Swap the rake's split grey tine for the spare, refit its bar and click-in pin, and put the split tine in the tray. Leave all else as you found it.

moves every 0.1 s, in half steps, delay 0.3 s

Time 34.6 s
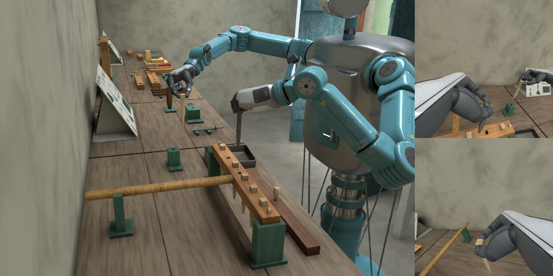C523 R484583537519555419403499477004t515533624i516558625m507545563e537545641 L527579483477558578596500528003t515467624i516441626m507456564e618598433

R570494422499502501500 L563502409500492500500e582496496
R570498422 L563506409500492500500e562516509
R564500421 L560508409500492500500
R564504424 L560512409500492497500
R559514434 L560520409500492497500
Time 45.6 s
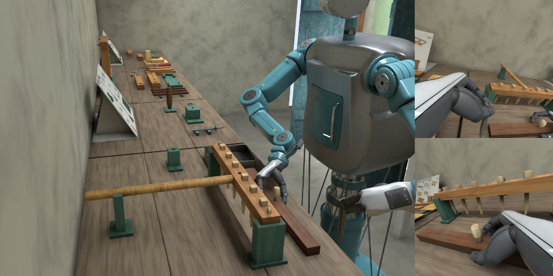C523 R551649480519562424403500476035t516521625i521570625m505571625e549606592 L574610414465558573590500543004t517467625i516441626m507455563e651610442

Rt500504499i500498499m500499499
Rt500510498i500494499m500497499
Rt501517496i500490498m500496498
Rt501517496i499490497m500495498 Lt499489497
R500492500t501512498i499492498m500495499
R500474500t501511498
R499450499t501512498e479470497
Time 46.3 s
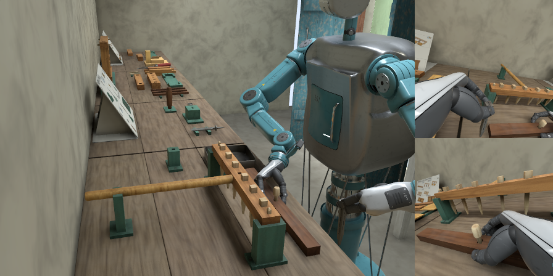C523 R551649480519562424403500476031t515523624i521569625m504570625e549606592 L574610414465558573590500543004t517467625i516441626m507455563e651610442

R500428500t502514497i500491498e473460494
R500410500500502500500t502516497i500490498m500495498e472454496
R500398500t502517496m500494498e473448494
R500392497e474442491
R500390497e476438492
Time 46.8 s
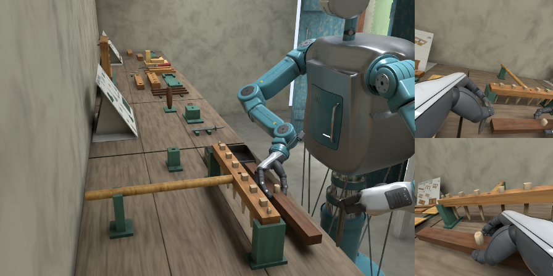C523 R551638480519562424403500476031t515523624i521569625m504569626e544599591 L574610414465558573590500543004t516467625i516441625m507455563e651610442

R489396497e478438493
R466404492e479438497
R440430487e483450502
R415464480e490466504
R402492477e496480501
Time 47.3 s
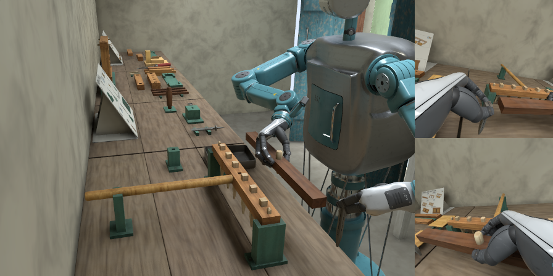C523 R549610480518562423403500477031t515523624i521569625m504569625e537583590 L574610414465558573590500543004t516467625i516441625m507455563e651610442

R401506479500500500500e499488496
R422518484e502498493
R457528490e505510493
R483528496e504514496
R494516500 L500500500
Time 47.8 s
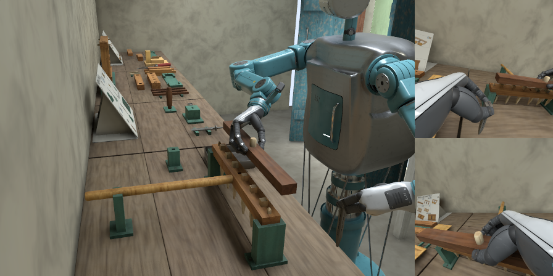C523 R525605474519562424403501476031t515523624i521569625m504569625e536577589 L574610414465558573590500543004t516467625i516441625m507455563e651610442

hold
hold
hold
Rt503516496i500489497
Ri500491498
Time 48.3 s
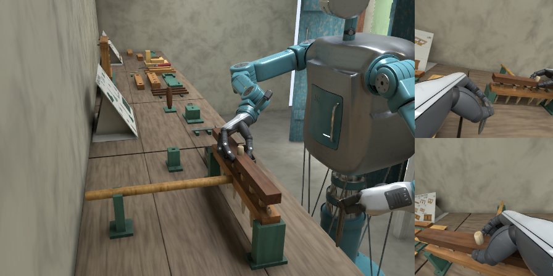C523 R523609473519562424403501477031t515523624i521569625m504569625e537579589 L574610414465558573590500543004t516467625i516441625m507455563e651610442

hold
hold
hold
hold
hold
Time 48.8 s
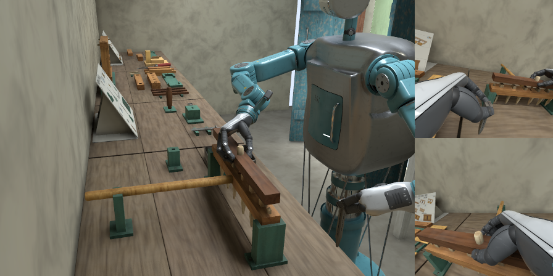C523 R523609473519562424403500477031t516523624i521569626m504569625e537579589 L574610414465558573590500543004t516467625i516441625m507455563e651610442

hold
hold
hold
hold
hold
